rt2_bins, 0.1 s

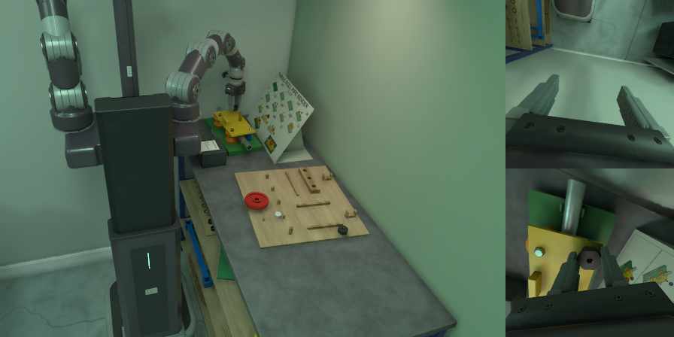R 466 -522 112, -1 0 -100, 52 -85 -1, 36. L 387 207 366, 0 0 -100, 0 100 0, 94. Base. Camera -1322 80 1082, 76 -31 -58, -32 -94 8

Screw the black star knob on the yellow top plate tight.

0 127 128 128 128 128 128 130 128 128 128 128 128 128 0 128 128 128
